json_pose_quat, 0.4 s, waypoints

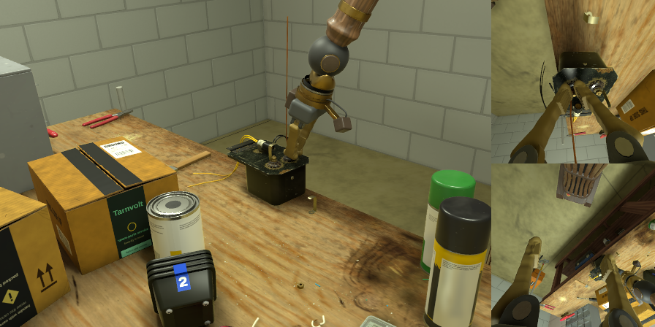R 363 21 379, 0 0 -100, 0 100 0, 100. L 562 305 102, 34 -8 -94, 22 98 0, 5. Camera 322 1119 468, 36 -83 -42, -93 -37 -6
{"right": {"position": [0.363, 0.021, 0.379], "rotation": [0.001, 0.000, -1.000, 0.002], "gripper": 0.100}, "left": {"position": [0.562, 0.305, 0.102], "rotation": [0.175, 0.109, 0.978, -0.019], "gripper": 0.005}}

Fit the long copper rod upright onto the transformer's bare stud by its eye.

{"right": {"position": [0.363, 0.021, 0.378], "rotation": [0.000, 0.000, -1.000, 0.001]}, "left": {"position": [0.562, 0.304, 0.100], "rotation": [0.175, 0.059, 0.983, -0.010], "gripper": 0.007}}
